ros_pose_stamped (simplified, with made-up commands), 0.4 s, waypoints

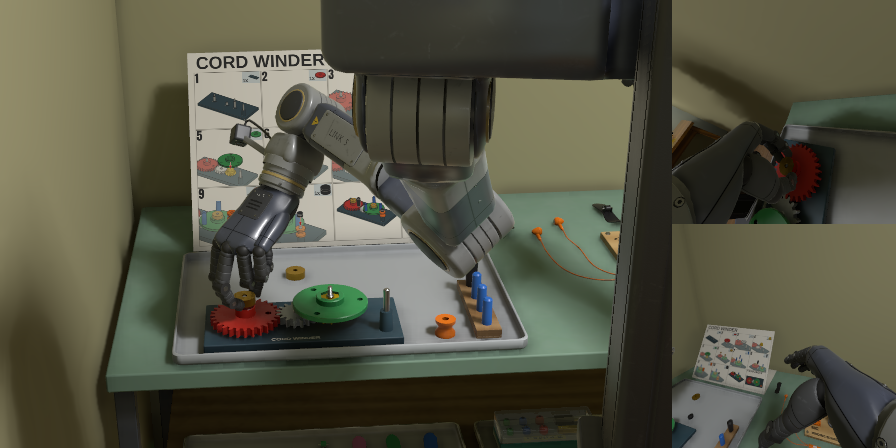R 567 -12 1089, 16 68 -72, 92 15 35, 96, tips 15 -12 123, 21 106 124, 4 106 125, -13 107 122, -28 104 102. L 446 457 860, 0 0 -100, 84 -54 0, 22, tips 16 -29 124, 24 -65 125, 6 -66 125, -10 -40 63, -21 -39 57. Base. Camera -781 150 1499, 91 14 -40, 15 -99 -1
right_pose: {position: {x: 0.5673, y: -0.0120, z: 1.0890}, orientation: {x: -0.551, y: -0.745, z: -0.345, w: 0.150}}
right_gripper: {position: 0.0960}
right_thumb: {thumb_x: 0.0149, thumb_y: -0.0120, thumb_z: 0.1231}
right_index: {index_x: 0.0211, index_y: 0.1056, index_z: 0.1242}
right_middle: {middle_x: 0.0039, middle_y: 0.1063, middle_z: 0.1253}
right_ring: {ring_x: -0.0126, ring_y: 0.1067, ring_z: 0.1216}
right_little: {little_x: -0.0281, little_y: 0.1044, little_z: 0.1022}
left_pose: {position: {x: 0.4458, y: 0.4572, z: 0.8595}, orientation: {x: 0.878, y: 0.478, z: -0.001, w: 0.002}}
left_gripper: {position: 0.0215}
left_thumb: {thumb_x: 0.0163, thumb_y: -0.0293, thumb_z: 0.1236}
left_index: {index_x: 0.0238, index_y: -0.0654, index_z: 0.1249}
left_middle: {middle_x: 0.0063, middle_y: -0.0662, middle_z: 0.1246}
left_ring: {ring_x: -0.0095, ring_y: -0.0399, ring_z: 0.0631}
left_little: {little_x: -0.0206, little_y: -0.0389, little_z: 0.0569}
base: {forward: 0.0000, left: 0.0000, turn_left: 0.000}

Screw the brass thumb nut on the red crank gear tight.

right_pose: {position: {x: 0.5671, y: -0.0124, z: 1.0889}, orientation: {x: -0.551, y: -0.744, z: -0.346, w: 0.150}}
left_pose: {position: {x: 0.4446, y: 0.4563, z: 0.8600}, orientation: {x: 1.000, y: 0.029, z: -0.003, w: 0.002}}
left_gripper: {position: 0.0065}
left_thumb: {thumb_x: 0.0153, thumb_y: -0.0382, thumb_z: 0.1217}
left_index: {index_x: 0.0227, index_y: -0.0592, index_z: 0.1239}
left_middle: {middle_x: 0.0063, middle_y: -0.0630, middle_z: 0.1238}
left_ring: {ring_x: -0.0095, ring_y: -0.0399, ring_z: 0.0583}
left_little: {little_x: -0.0205, little_y: -0.0397, little_z: 0.0531}
base: {forward: 0.0001, left: 0.0000, turn_left: 0.000}
